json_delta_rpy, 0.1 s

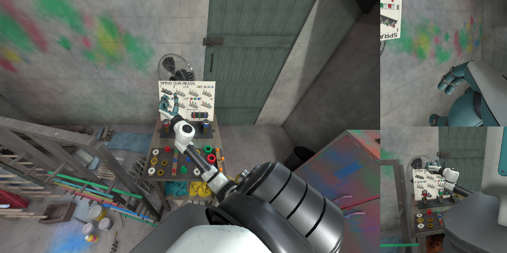R 557 -343 1174, 62 -54 57, 78 47 -41, 42, tips 15 19 124, 23 75 125, 6 75 125, -10 40 66, -21 39 59. Base. Head -40 45. Camera 54 -56 1538, 54 -45 -71, -64 -77 0

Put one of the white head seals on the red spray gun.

{"arm": {"position": {"x": 1.4, "y": -5.0, "z": -1.6}, "rotation": {"roll": 5.8, "pitch": -0.5, "yaw": -2.3}, "grip": 0.44}}
